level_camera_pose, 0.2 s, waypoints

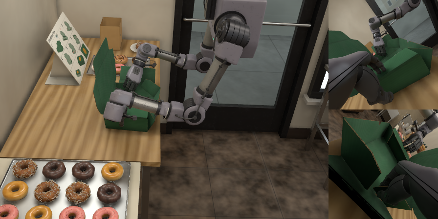R -120 1048 1675, -37 93 1, -4 0 -100, 0, tips 15 38 124, 21 49 125, 5 50 125, -11 49 121, -28 49 109. L -135 999 1359, 1 94 34, -2 34 -94, 58, tips 15 -12 124, 24 -83 125, 5 -87 125, -14 -82 122, -35 -82 109. Base. Camera 1922, 3 57 82, 100 -5 0
R470762669463593501496500400000t500500500i500500500m500500500r500500500l500500500 L466750590501594534498534406058t500500500i500500500m500500500r500500500l500500500 B500500500

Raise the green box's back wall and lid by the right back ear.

R470763669464593501496500400001t503521491i499487494m500496498r500496498l499498499 L466751589501595533498533406054i500502501m500507500r500499500l501500500
